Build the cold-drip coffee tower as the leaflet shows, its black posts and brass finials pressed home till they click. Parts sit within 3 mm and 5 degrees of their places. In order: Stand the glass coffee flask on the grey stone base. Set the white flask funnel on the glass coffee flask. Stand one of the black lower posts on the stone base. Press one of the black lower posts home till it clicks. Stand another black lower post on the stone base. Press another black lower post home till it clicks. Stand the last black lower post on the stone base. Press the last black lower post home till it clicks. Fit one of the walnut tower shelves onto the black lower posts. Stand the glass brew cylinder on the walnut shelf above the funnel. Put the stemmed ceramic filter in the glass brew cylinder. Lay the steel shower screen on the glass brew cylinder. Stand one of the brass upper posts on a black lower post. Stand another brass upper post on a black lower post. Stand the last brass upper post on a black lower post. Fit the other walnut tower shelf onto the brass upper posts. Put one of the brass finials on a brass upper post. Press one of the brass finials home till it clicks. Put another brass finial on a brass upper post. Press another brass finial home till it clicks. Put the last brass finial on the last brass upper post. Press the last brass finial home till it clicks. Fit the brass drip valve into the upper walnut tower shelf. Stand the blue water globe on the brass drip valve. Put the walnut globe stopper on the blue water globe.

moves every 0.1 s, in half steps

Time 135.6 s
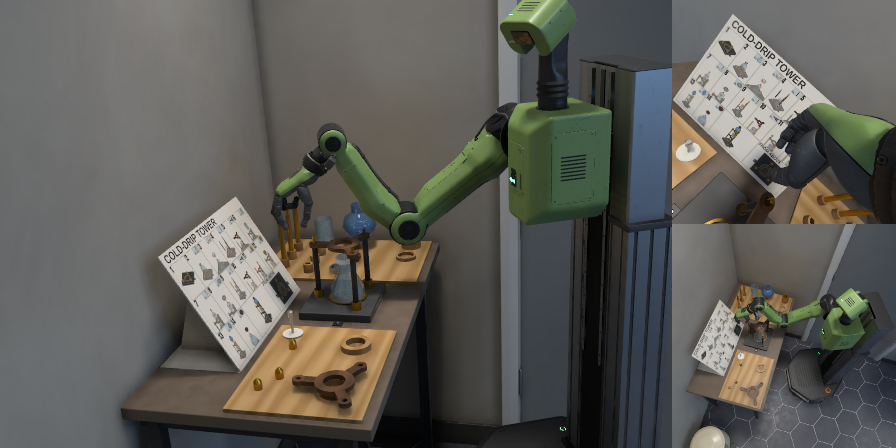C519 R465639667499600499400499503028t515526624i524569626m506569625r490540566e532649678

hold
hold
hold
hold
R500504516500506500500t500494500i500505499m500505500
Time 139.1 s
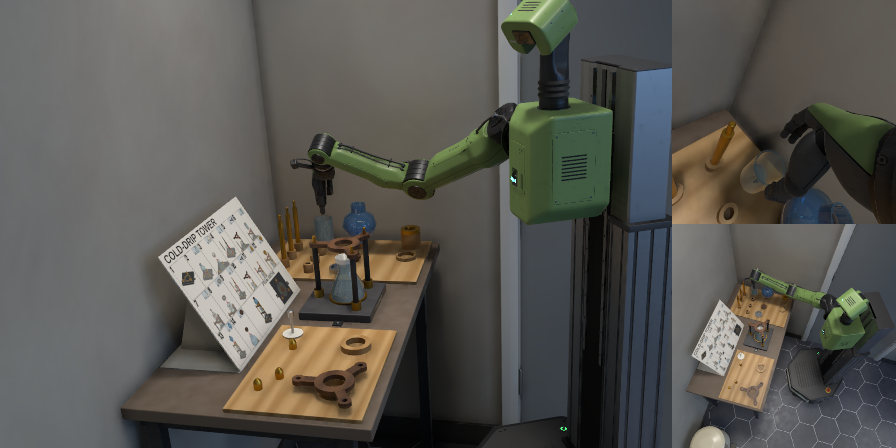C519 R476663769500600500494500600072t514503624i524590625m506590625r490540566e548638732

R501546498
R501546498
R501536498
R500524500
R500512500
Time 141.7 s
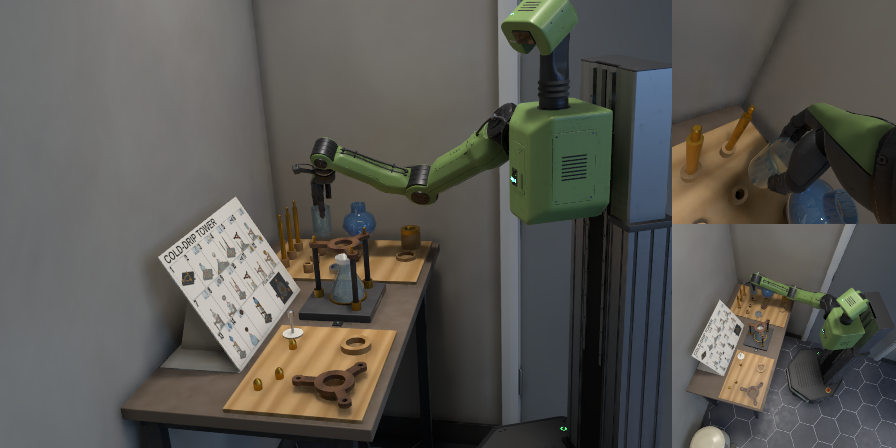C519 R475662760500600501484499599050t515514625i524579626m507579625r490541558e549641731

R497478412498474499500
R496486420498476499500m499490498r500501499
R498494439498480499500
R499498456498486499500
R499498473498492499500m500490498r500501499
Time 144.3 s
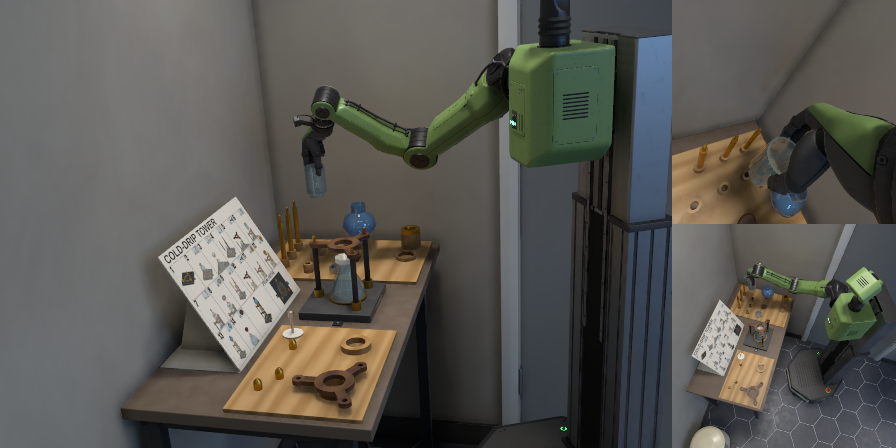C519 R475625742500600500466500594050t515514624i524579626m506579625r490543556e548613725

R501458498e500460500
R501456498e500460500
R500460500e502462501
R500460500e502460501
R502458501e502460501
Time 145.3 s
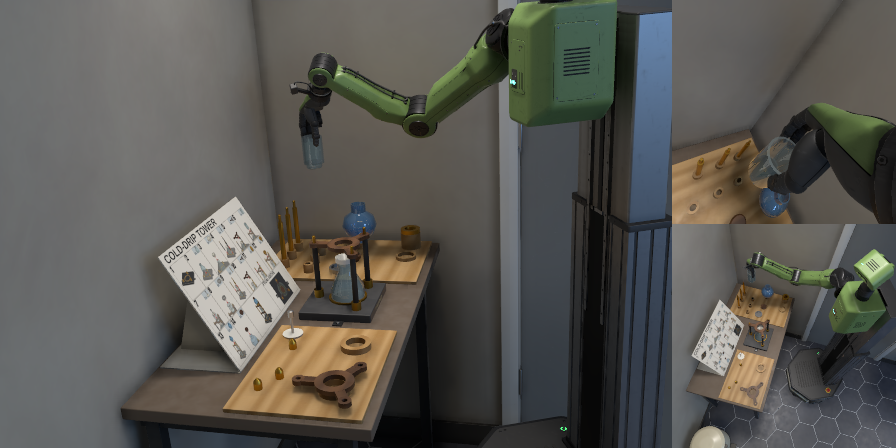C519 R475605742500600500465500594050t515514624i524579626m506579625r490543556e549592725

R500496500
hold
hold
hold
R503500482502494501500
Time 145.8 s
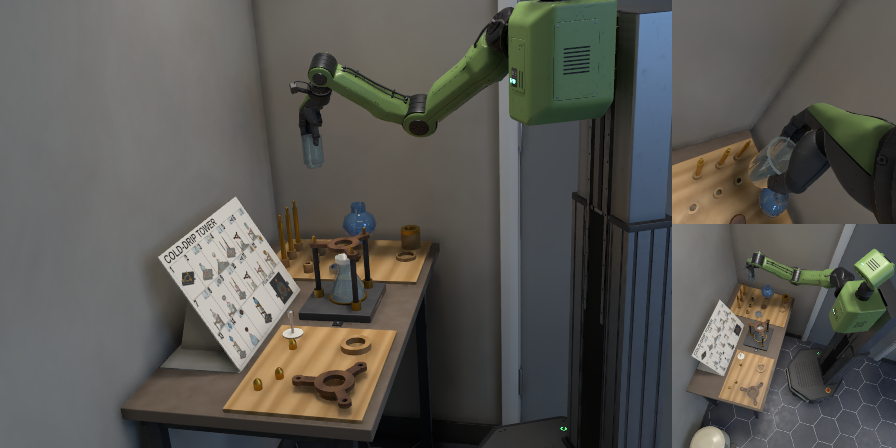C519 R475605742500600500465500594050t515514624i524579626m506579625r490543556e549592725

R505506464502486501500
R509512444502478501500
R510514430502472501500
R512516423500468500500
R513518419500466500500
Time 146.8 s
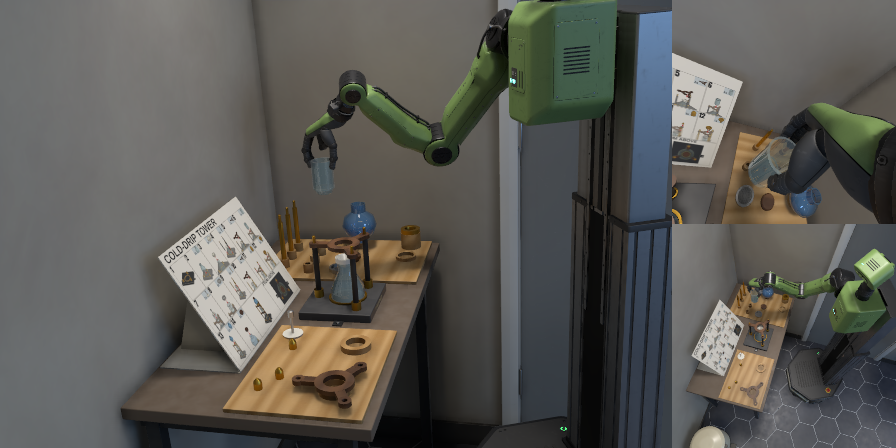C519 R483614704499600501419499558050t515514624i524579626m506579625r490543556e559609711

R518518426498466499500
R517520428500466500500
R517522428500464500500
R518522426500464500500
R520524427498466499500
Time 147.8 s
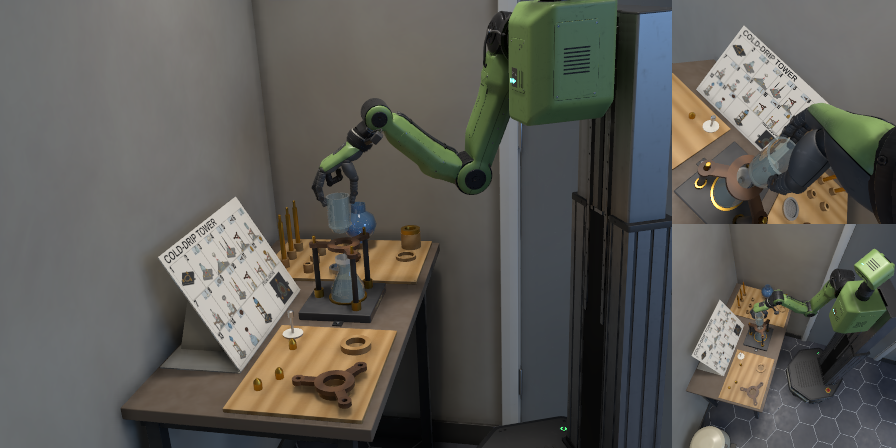C519 R492629670500600500400500501050t515514624i524579626m506579625r490543556e574622686

R506518477501490498500
R504508486500496500500
hold
R501498498500500500500
hold
R501502498
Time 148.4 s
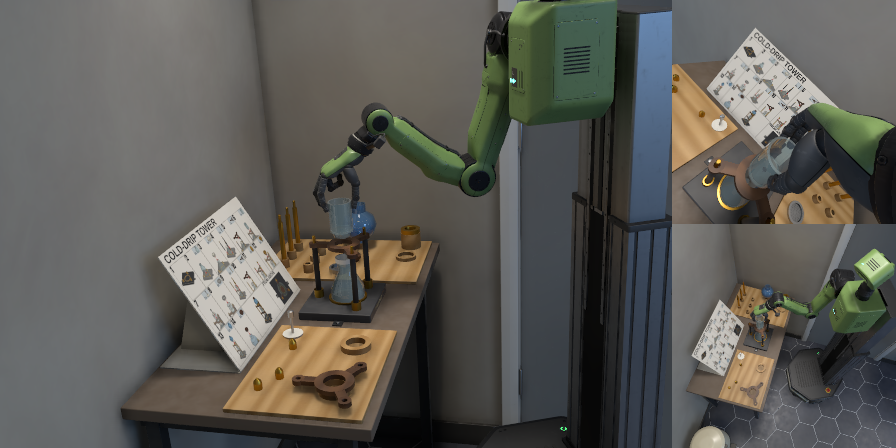C519 R492630667500600500400500498050t515514624i524579626m506579625r490543556e575623683

R501512496
R501522496500498500500
R501526496
R501526498
R500522500
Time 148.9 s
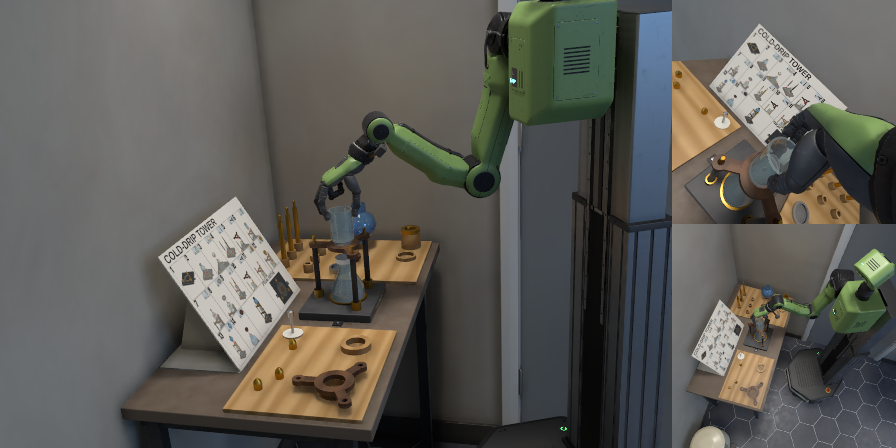C519 R492636667500600500400500496050t515514624i524579626m506579625r490543556e578624683

R500520500
hold
hold
R501504498t501516498i498492499m501493499
Rt500506500i499497500m500498500
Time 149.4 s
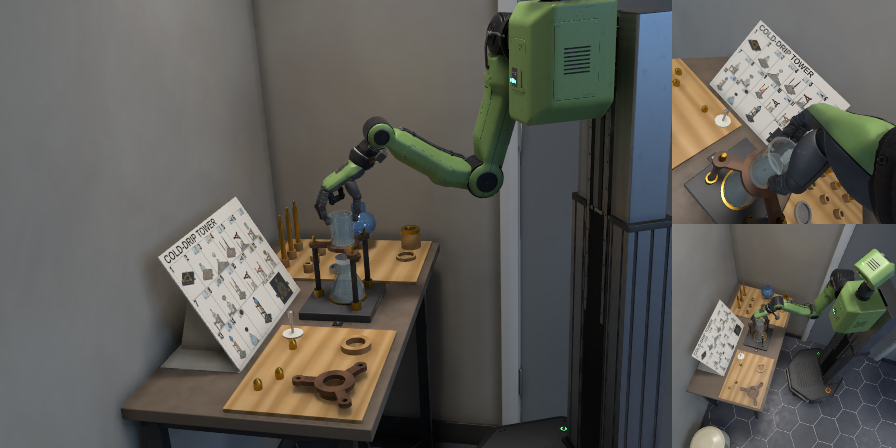C519 R492638667500600500400500496050t515514624i523579626m506579625r490543556e580624683

R500502500t500499500i500501500m500501500
Rt500498500i501502500m500502500
Rt500497500i501503500m500503500
Rt500497500i500504500m500504500
Rt501491500i500509500m500509500r500498504
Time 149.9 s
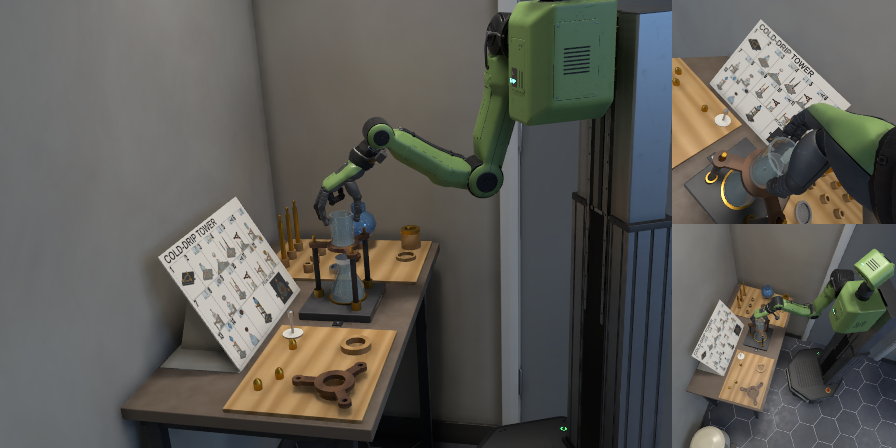C519 R492639667500600500400500497059t515509625i524584626m506583626r490543556e580624683

Rt500493500m500508500r500497506
Rt500495500r500498506
Rt500499500r500500506
hold
Rr500500503
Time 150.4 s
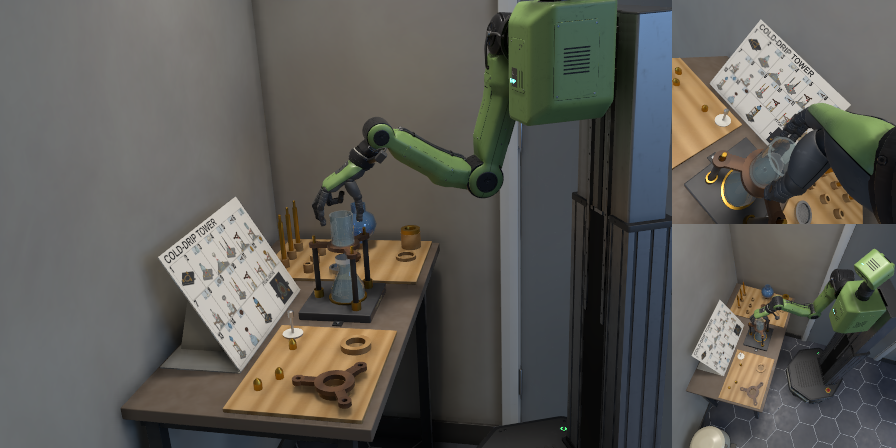C519 R492639667500600500400500496072t515503625i524590626m506590625r490540565e580624683

R501496498
R501482498
R500468500
R500464500
R500472500
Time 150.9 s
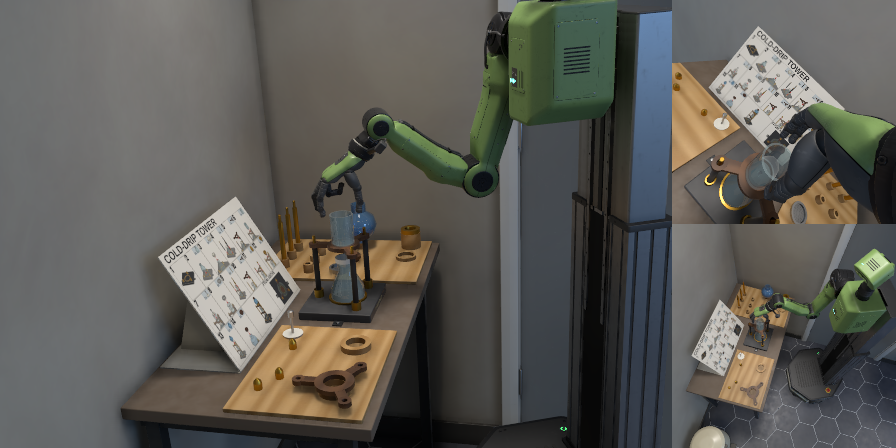C519 R492632667500600500400500497072t515503625i524590626m506590625r490540566e577623683

R500484500
hold
hold
hold
R490488485501494498500t500507500i500493500m500492500
R479478470501488498500t500511500i500489500m500488500
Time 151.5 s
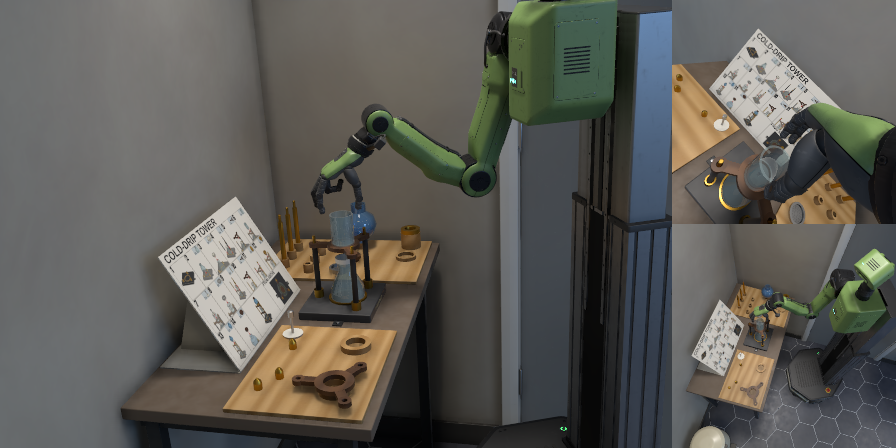C519 R492630666500600500400500495069t515505625i524588626m506588626r490540566e574623681

R465480453499484498500t500511500i500489500m500488500
R452492440498480499500t500510500i500489500m500488500
R446516432498478501500t500509500i500488500m500489500
R444538431499478502500t500509500i500494500m500494500
R447556436499480502500t500500499
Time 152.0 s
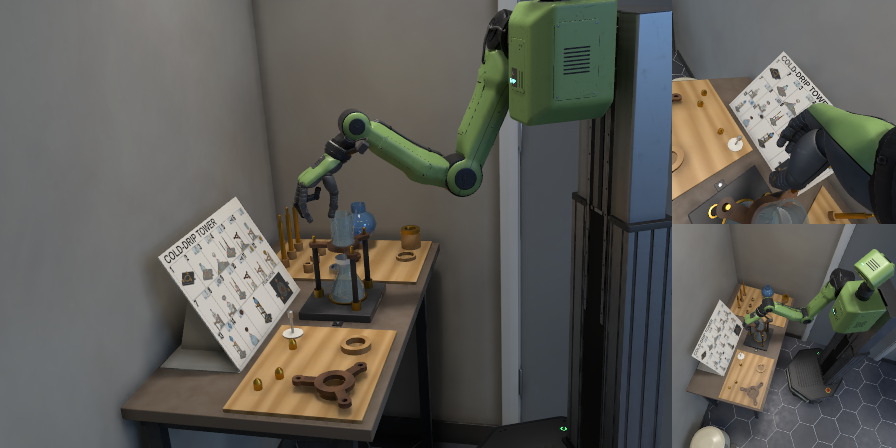C519 R479632650501600500403501476034t515521625i524570626m506570626r490540566e564618669

R451566441499484502500t501510498i499493499m500494498r500500499
R454574446499486502500t500503500i500498500m500499500r500500501
R456576449499488502500t500508499i499495499m500496499r500500499
R459578452499492502500t499499501i500502500m500502501r500500501
R464576455499494502500
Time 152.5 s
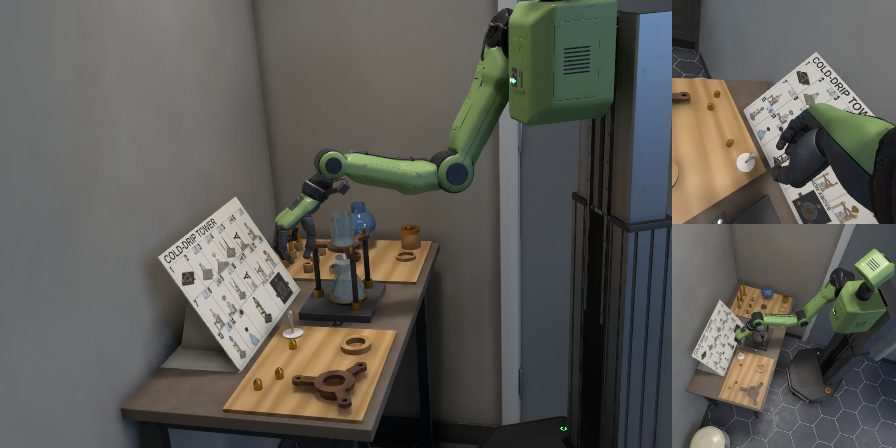C519 R466651635501600500407501464023t515528624i523566625m506566625r490540566e558613662

R471566463499494502500
R477554471499496502500t500499500m500501500
R484542481499498502500
R491528487499498502500
R496514493
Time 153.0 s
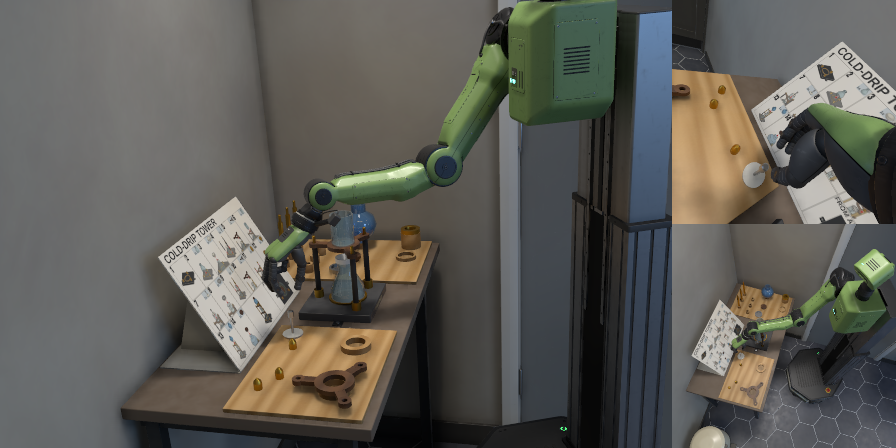C519 R460665628501600500408501460028t515525624i524568625m506568625r490540567e551608659

hold
hold
hold
R502518501
R502536501500502500500
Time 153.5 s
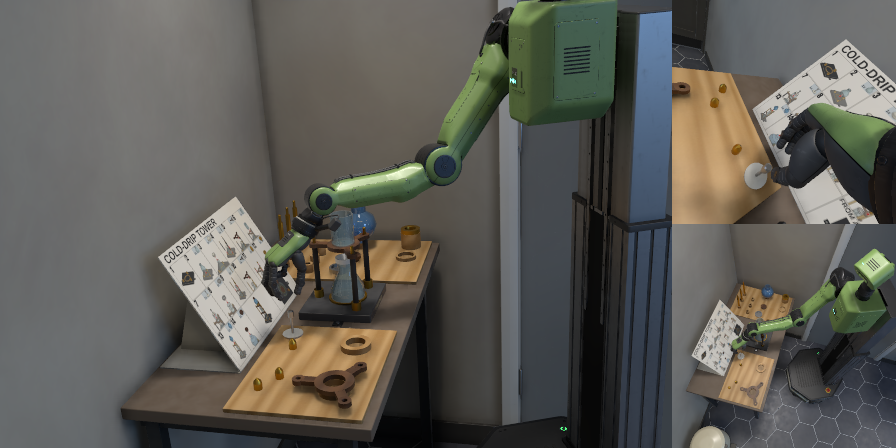C519 R460668627500600500408500461028t515525624i524568625m506568625r490540567e551608659

R501546502
R500546500500502500500
R500536500
R500524500
R502512501
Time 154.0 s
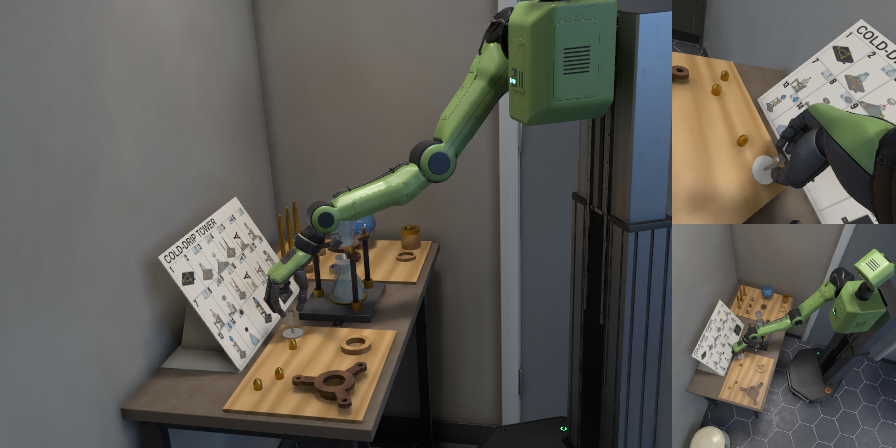C519 R460678627500600500408500462028t515525624i524568625m506568625r490540567e548606659

R500504500
hold
hold
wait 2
Rt500505500i500495500m500495500
hold
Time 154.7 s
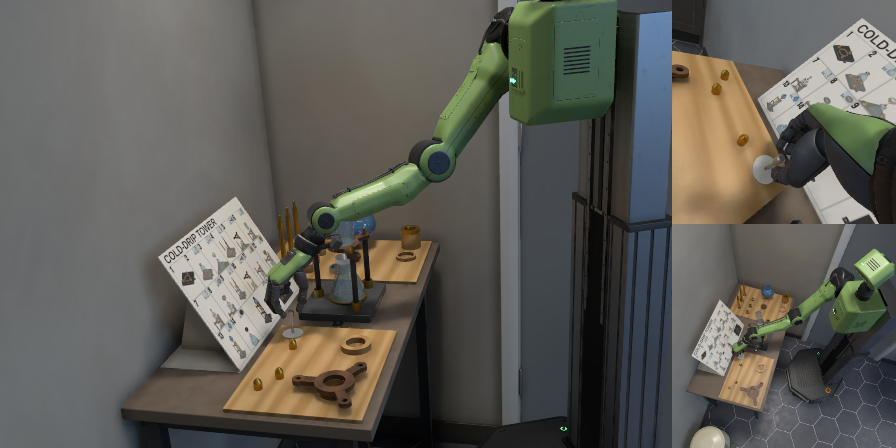C519 R460678627500600500408500462023t515528624i524566625m506566625r490540567e548606659

Rt500505500i500495500m500495500
Rt500504500i500495500m500495500
Rt500504500i500495500m500495500
Rt500504500i500495500m500495500
Rt500504500i500495500m500495500
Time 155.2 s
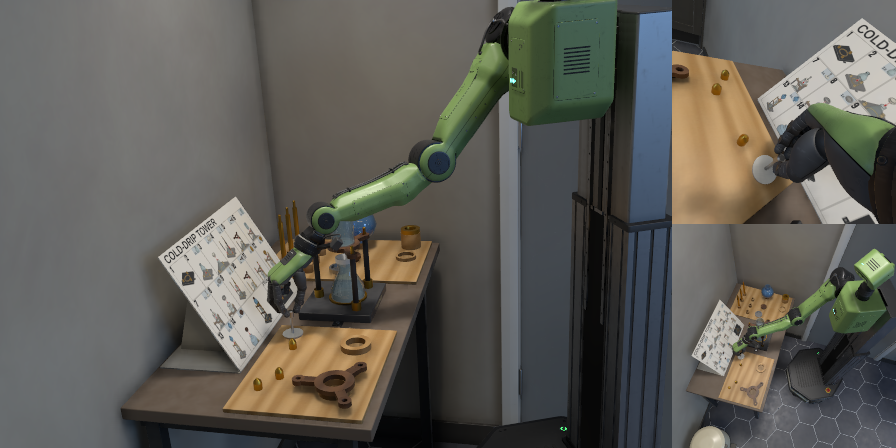C519 R460678627500600500408500462009t515534625i524558626m506558626r490540567e548606659

Rt500505500i500495500m500495500
Rt500500499
Rt501506498i499497499m500497498r500500499
Rt501512496i499496498m500496497r500500497
Rt502517494i499495497m500495496
R500494500t501515495i499494497r500500497
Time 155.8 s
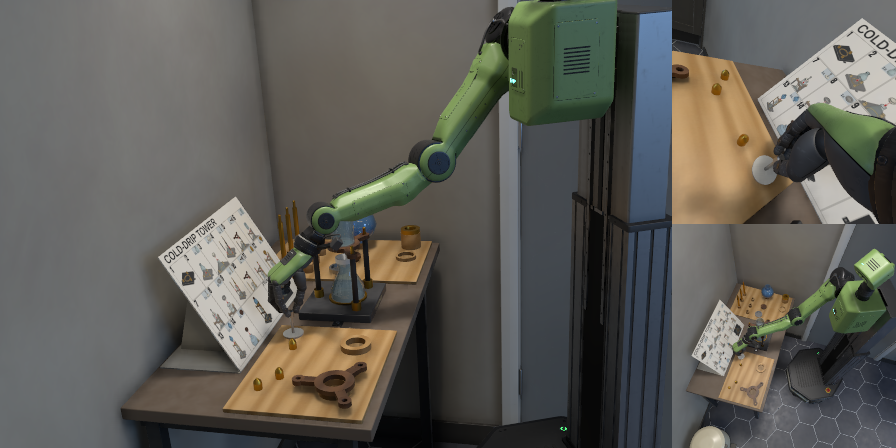C519 R460678627500600500408500462006t515536624i524556625m507556625r490540564e548606659

R500482500i498493497m499493497r500500497
R500476500i498492497r500500497
R500478500r500500497
R500484500
Rr500501497
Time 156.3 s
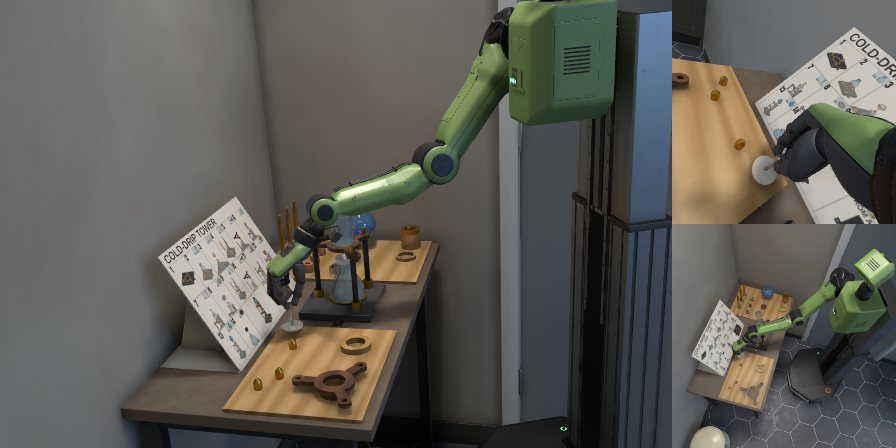C519 R460673627500600500408500462005t515536624i524556625m506555625r490540560e550607659

hold
hold
R502480509499502502500r500501498
R504460522499504504500
R512440534499506504500
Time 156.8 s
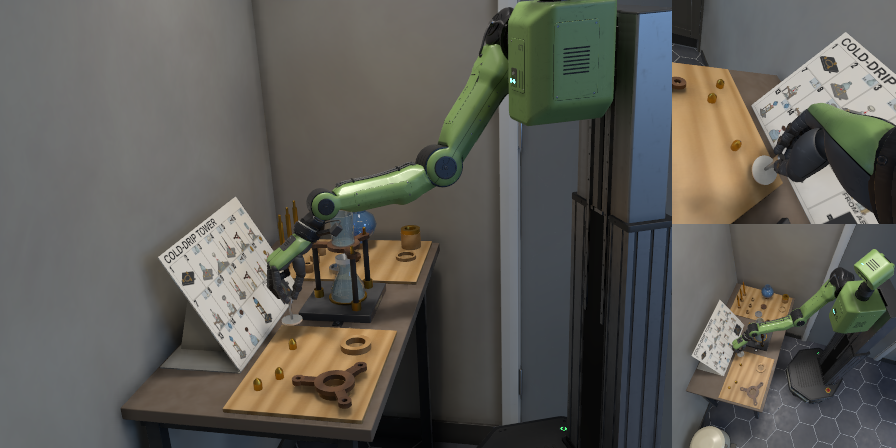C519 R461669630499600499407499463005t515536624i524556625m506555625r490542556e553610660

R516424540498508501500r500501499
R519414544498510501500
R521408547500510500500
R523406545500510500500
R527406545501510498500
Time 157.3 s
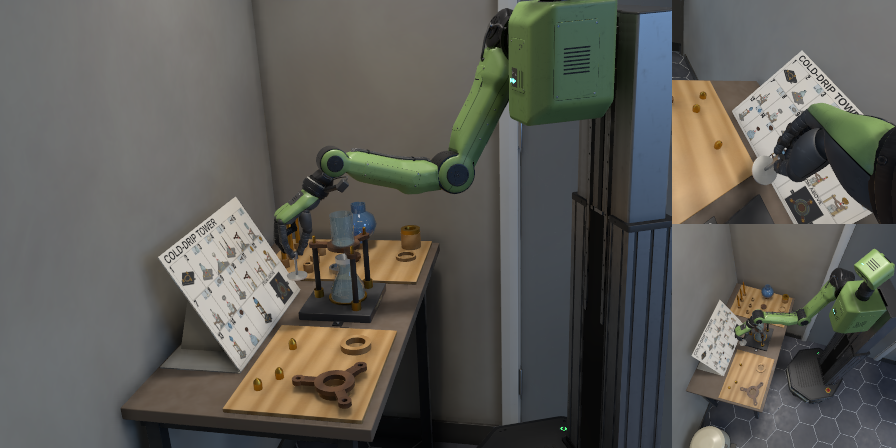C519 R466645642496600498404496472005t515536624i524556625m506555625r490543555e560615665

R530404543501510498500
R532406544501510498500
R538408545501512498500
R541414546501514498500
R553426551501516498500
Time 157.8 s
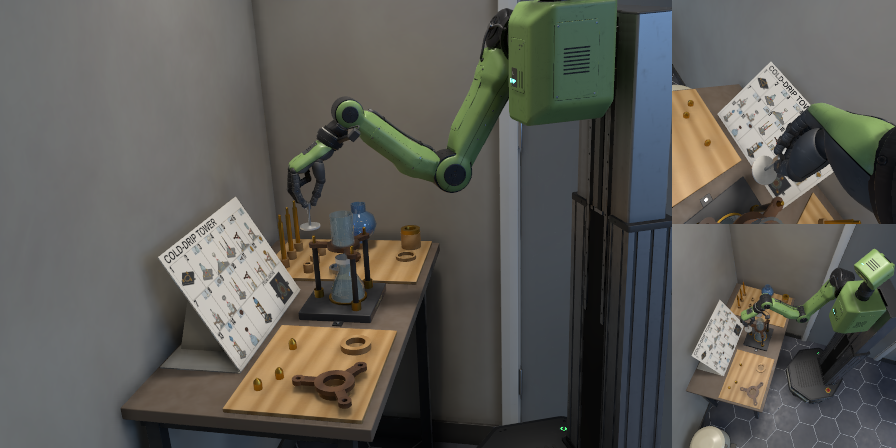C519 R476620654497600499402497482005t515536624i524556625m506555625r490543555e559616671

R560446553501518498500
R561476550501518498500
R555502542501516496500
R539514531502512494500
R525514521502508494500
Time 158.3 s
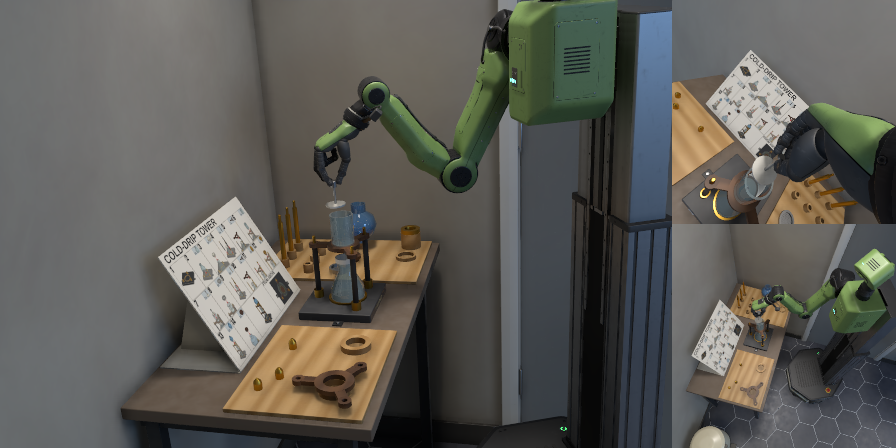C519 R491614666498600499400498497005t515536624i524556625m506555625r490543555e564619681

R512508509
hold
R500500500
hold
R500502500
R500520500
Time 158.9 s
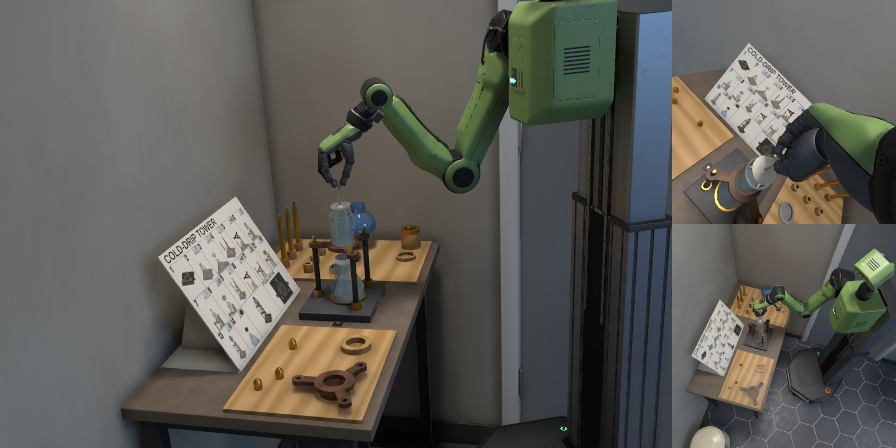C519 R493616667500600500400500499005t515536624i524556625m506555625r490543555e566619682

R500538500
R500548500500498500500
R501550498
R501552498
R500550500500498500500
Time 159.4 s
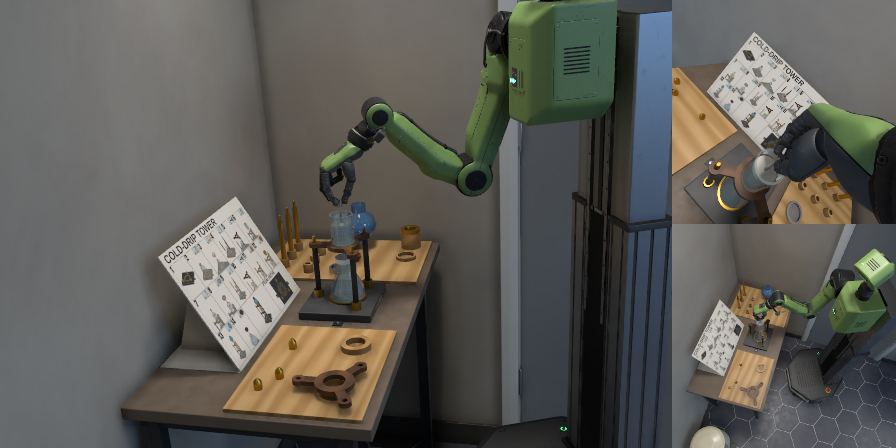C519 R492628667500600500400500498005t515536624i524556625m506555625r490543555e574623683

R500540500
R500528500
R500514500
hold
hold
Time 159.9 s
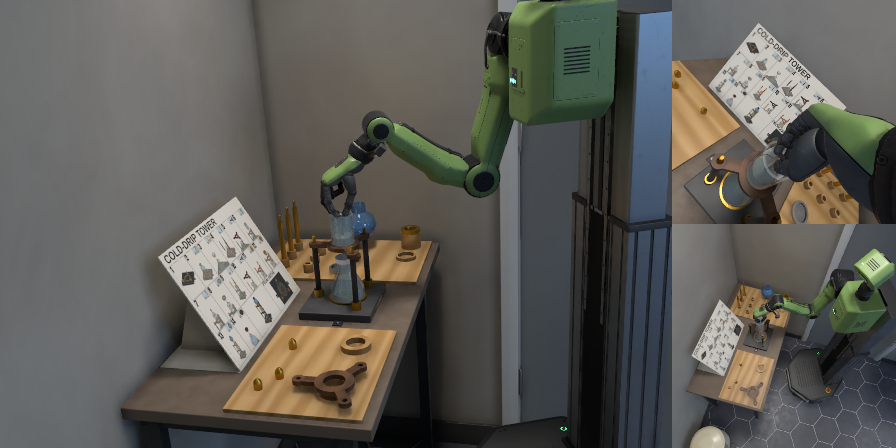C519 R492635667500600500400500497005t515536624i524556625m506555625r490543555e578624683

Rt501507498i499495499m500497499
Rt500499500i500499500m500499500
Rt500499500i500502500m500501500
Rt500498500i500503500m500503500
hold
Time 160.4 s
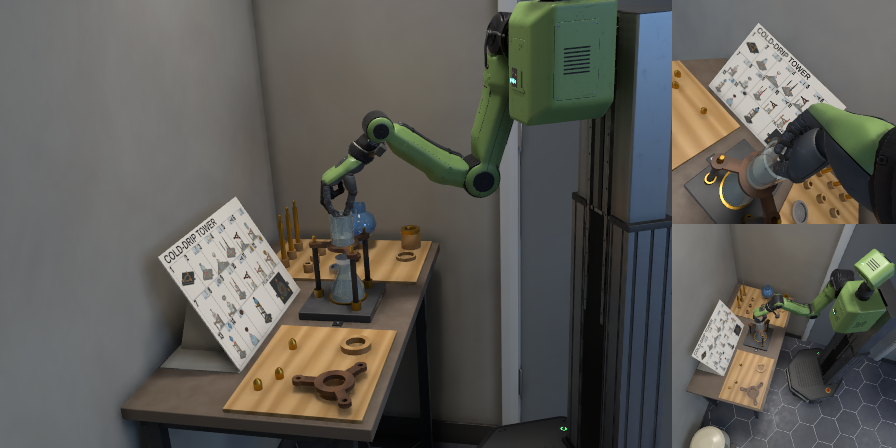C519 R492635667500600500400500497010t515533624i524559626m506557625r490543555e578624683

Ri500501500
Rt500501500
hold
R500494500
R500484500
R500476500i500501500m500503500r500499502
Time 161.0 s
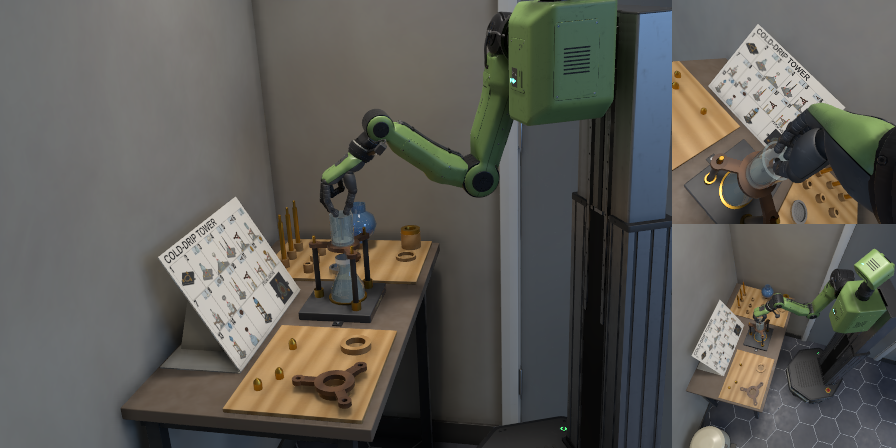C519 R493633667500600500400500497010t515534624i524559626m506558625r490543555e577623683

R500478500t500499500r500499505
R500486500r500499506
R500494500r500499505
Rr500499505
Rr500499504
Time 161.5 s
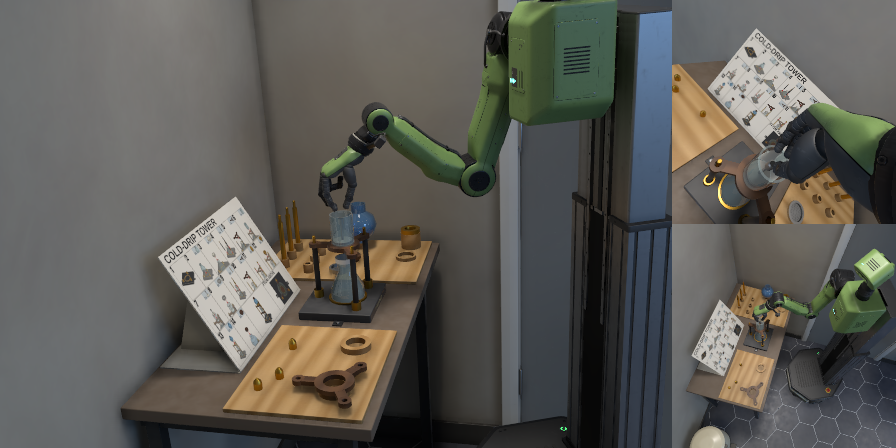C519 R493630667500600500400500497012t515533624i524560626m506561625r490541563e575623683

hold
R498494508500504500500t500491500i500509500m500508500
R495486519499510502500t500482500i500517500m500517500r500500501
R490486537499518502500t500476500i499523500m500523500
R488490553500524500500t500478500i499521500m500521500
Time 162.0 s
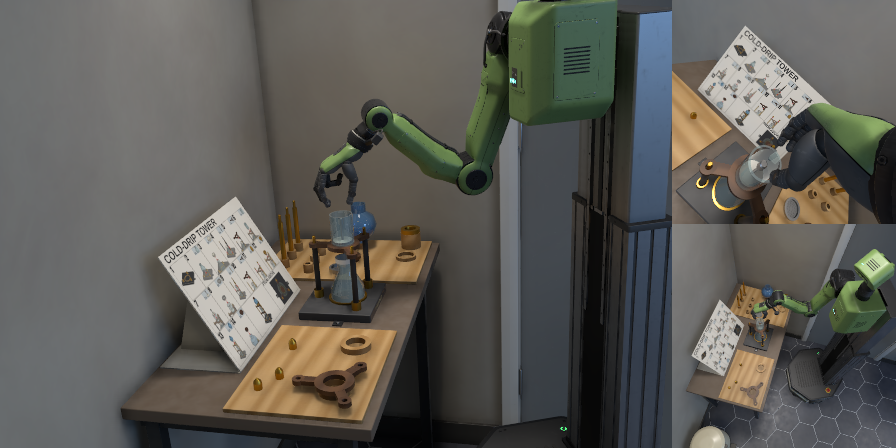C519 R491628671499600500400499505045t515517624i524577626m506577625r490540566e574622687

R487508565500528500500
R489536574500530500500
R491562574500528500500
R492572570500524500500
R495578567500520500500
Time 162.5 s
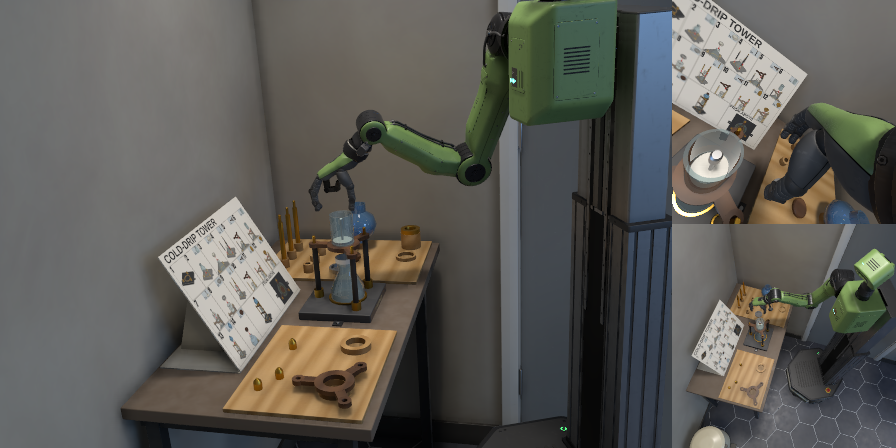C519 R488639690500600500405500531072t515503624i523590626m506590625r490540566e577620702

R496580563500518500500
R496580561500514500500
R496580561502512501500
R499580560500512500500
R500576556499510502500
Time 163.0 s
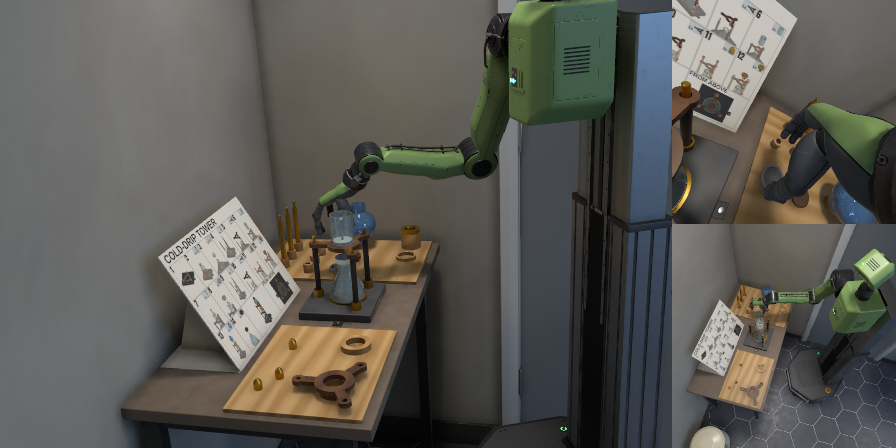C519 R487662706501600500410500544072t515503624i523590626m506590625r490540566e582619710

R499570551499508502500
R499558541500506500500
R498544531
R501530521500502500500
R501518513
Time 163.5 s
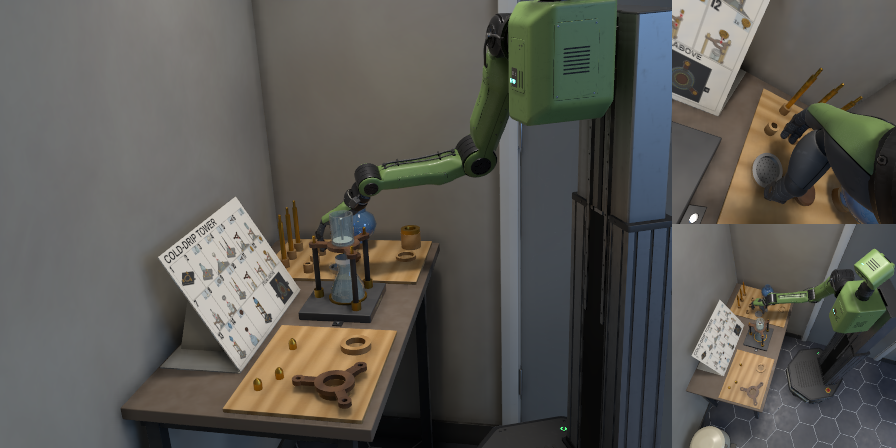C519 R487677716500600500412500548072t515503624i523590626m506590625r490540566e582618711

hold
R499500502
hold
hold
R502518501500498500500
R502536501500494500500
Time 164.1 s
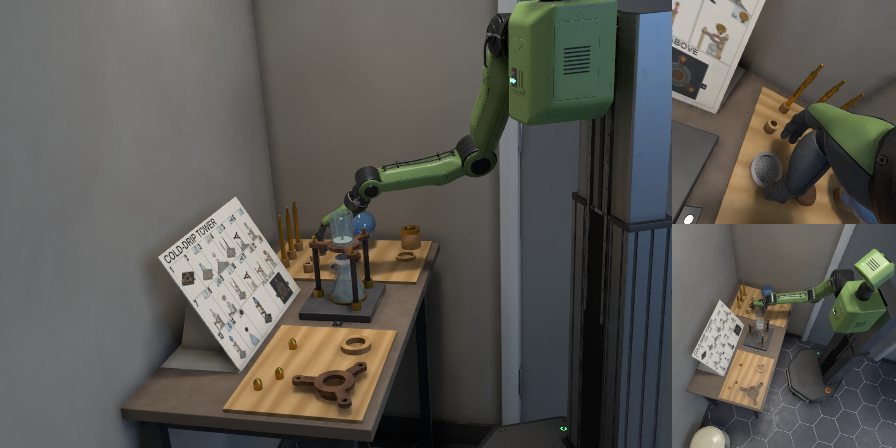C519 R487679717500600500412500548072t515503624i523590626m506590625r490540566e582618711

R500544500500494500500
R500544500499494502500
R501536498499494502500
R500524500500496500500
R500510500
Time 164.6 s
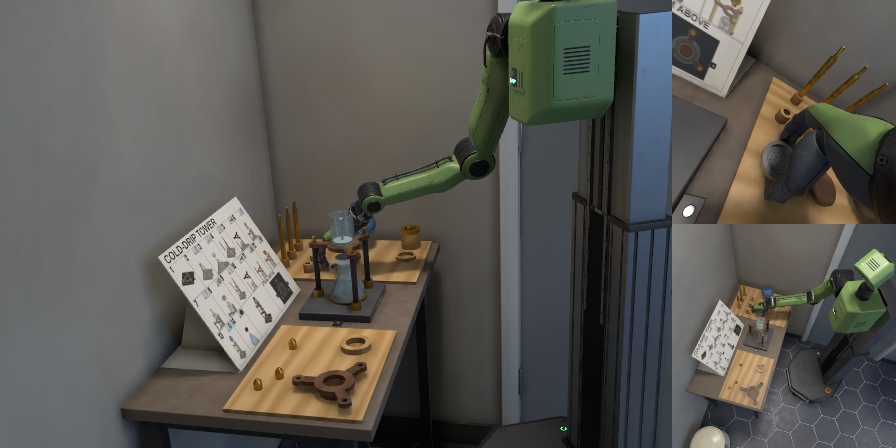C519 R487690717500600500410500543072t515503624i523590626m506590625r490540566e580619708

hold
hold
Rt500506500i500497500m500496500
Ri500496500m500495500
Rt500506500m500495500
Rt500505500i500496500m500495500
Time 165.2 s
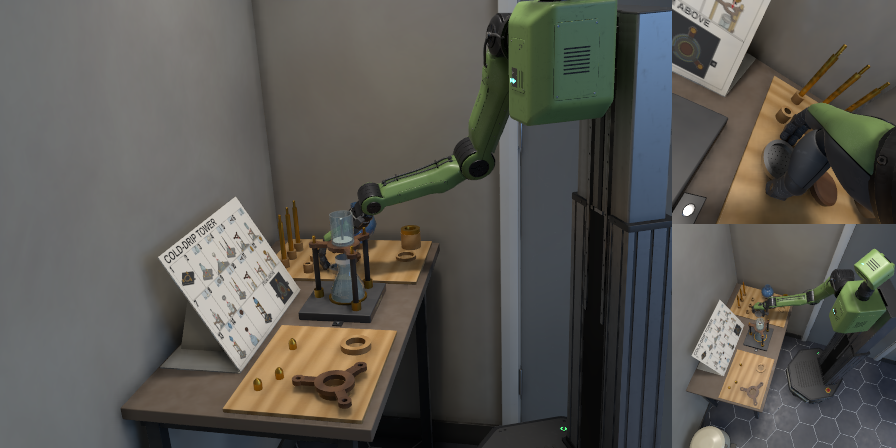C519 R487690717500600500410500543062t515509624i523586626m506585625r490540566e580619708

Rt500505500i500496500m500495500
R500500500t500504500i500496500m500495500
Rt500504500i500496500m500495500
Rt500499500i500496500m501500500
R500500500i500495500
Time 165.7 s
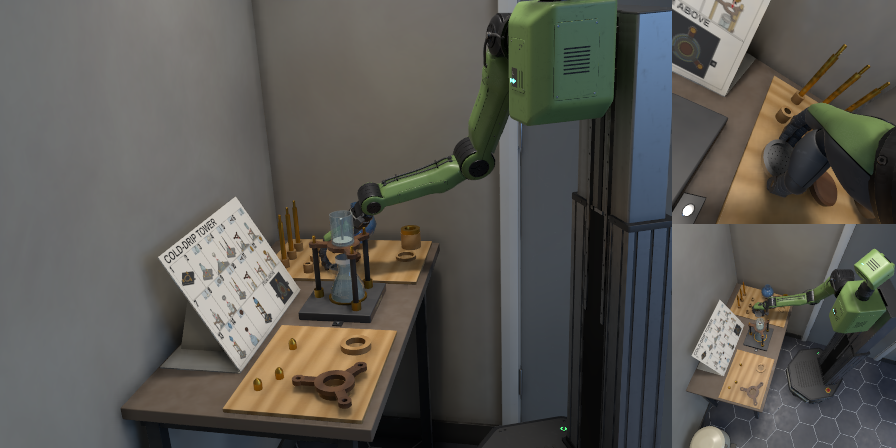C519 R487690717500600500410500543054t515512624i523580626m506581625r490540566e580619708

Rt500503500i500499500m500498500
Rt500510499i500498499m500495499r500500498
Rt501516498i500496499m500493498r500500497
R500498500t501516498i500494499m500493498r500500497
R500484500500502500500i499492500m500492499r500500497
R500472500500504500500r500500497
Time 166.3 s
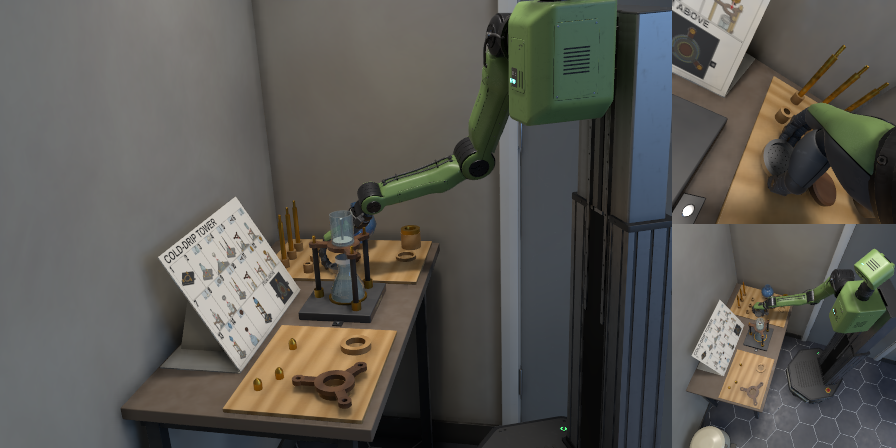C519 R487689717500600500410500543051t515514624i524580625m507579625r490540562e580619709

R500472500500504500500r500500497
R500476500r500500497
R500486500500502500500
Rr500501497
hold
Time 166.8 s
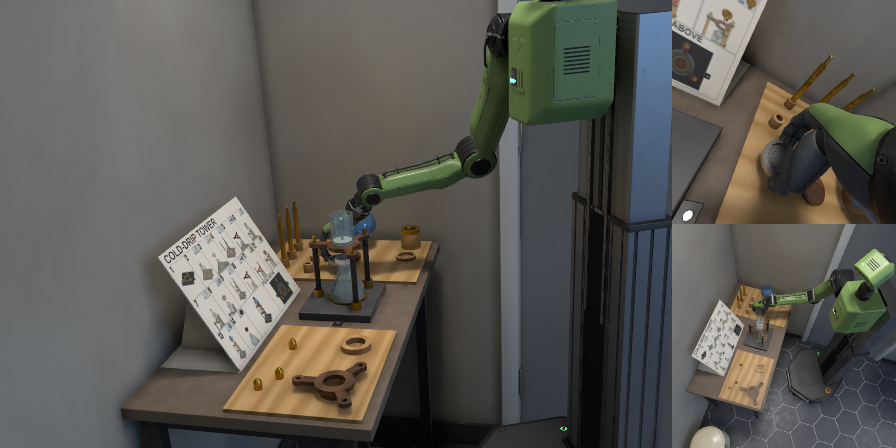C519 R487684717500600500411500546051t515514624i523580626m507579625r490541557e581619710

hold
Rr500501499
R501496498
R501482490
R499466481500498500500
R499446473
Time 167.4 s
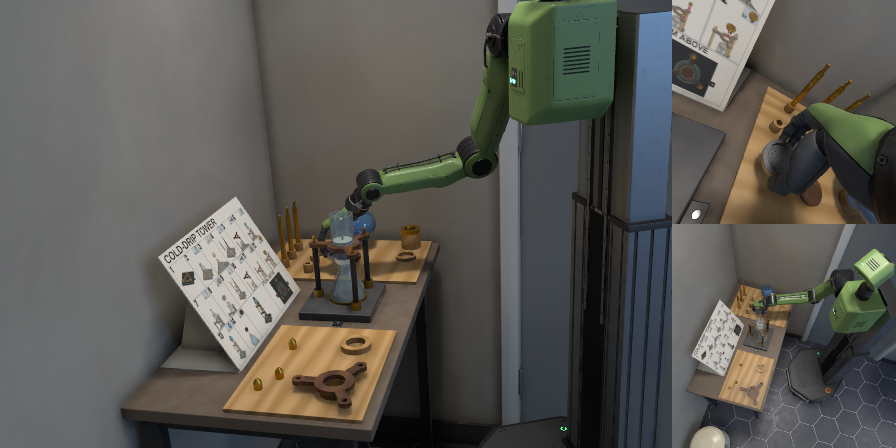C519 R487678714500600500411500545051t515514624i523580626m507579625r490542556e582619710

R501432467501498498500
R500420461501498498500
R500414454500496500500
R500410452500494500500
R502410453500494500500
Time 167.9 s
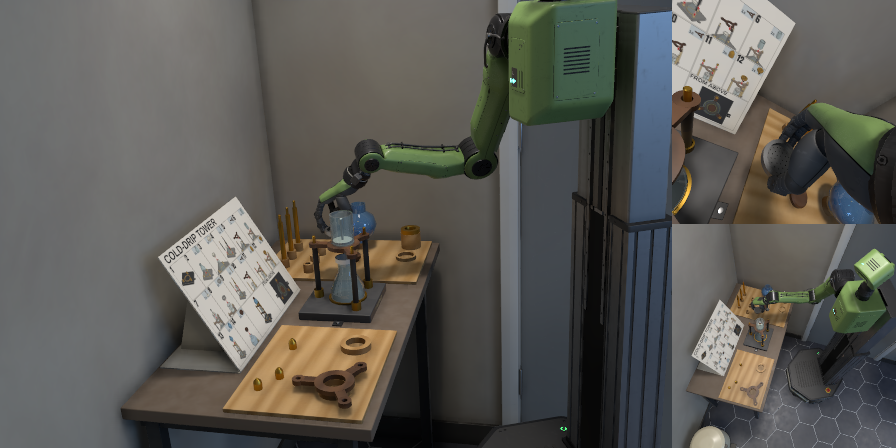C519 R487655703500600501409499542051t515514624i523580626m507579625r490542556e582619710

R503412451500494500500
R503412451501492498500
R504414447501488498500
R507418444500484500500
R511428437500478500500
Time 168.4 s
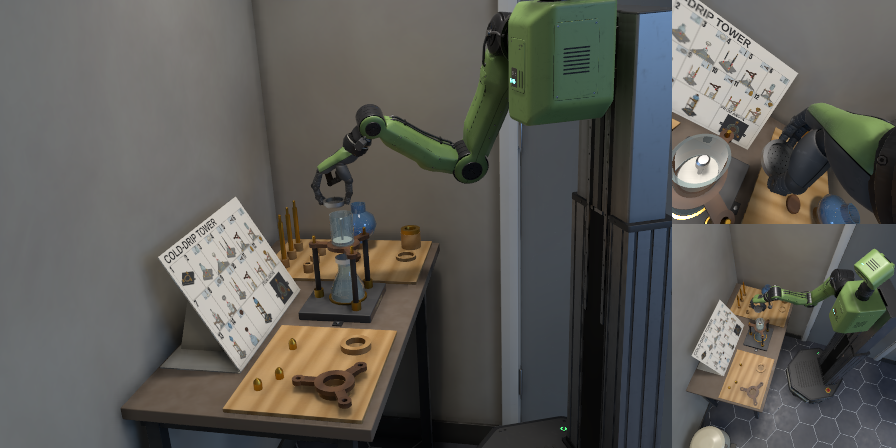C519 R489632689499600501405499531051t515514624i523580626m507579625r490542556e575619703

R513440429501472498500
R511462426498470499500
R510486430498470499500
R510502440498474499500
R507510452498478499500
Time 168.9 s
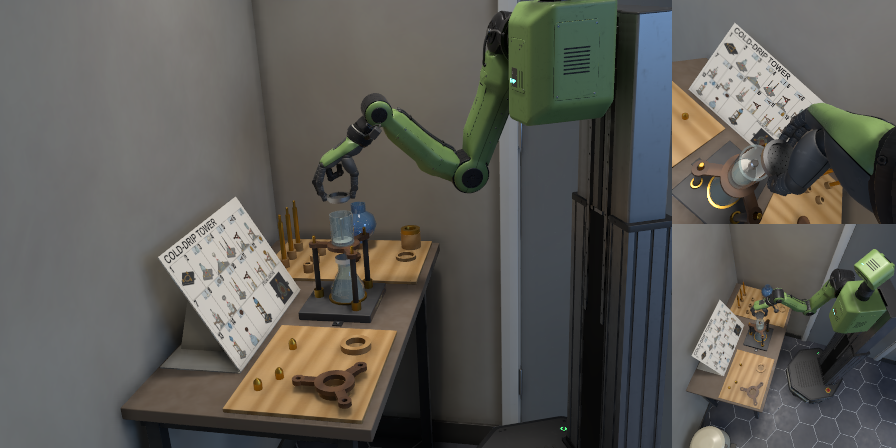C519 R492626672500600500400500505051t515514624i523580626m507579625r490542556e572622688

R505512466500484500500
R504510476500490500500
hold
R501500496500498500500
R501500498
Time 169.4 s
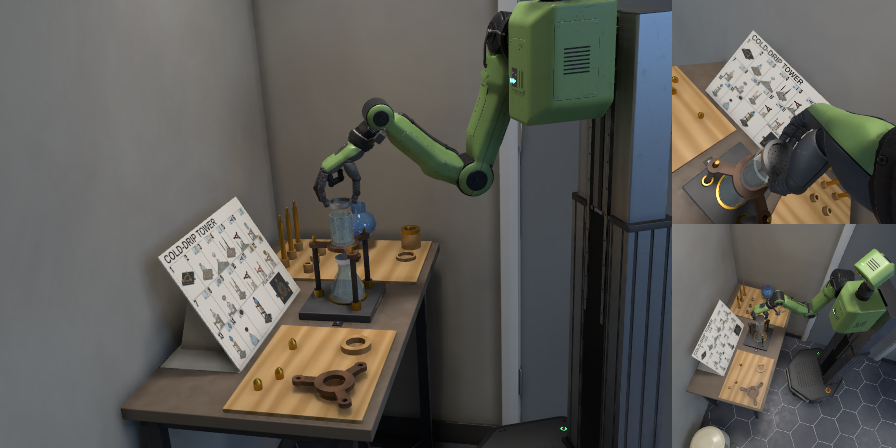C519 R493627668500600500400500498051t515514624i523580626m507579625r490542556e574622684

hold
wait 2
R499512498
R499526498
R501530498
R501524498500498500500
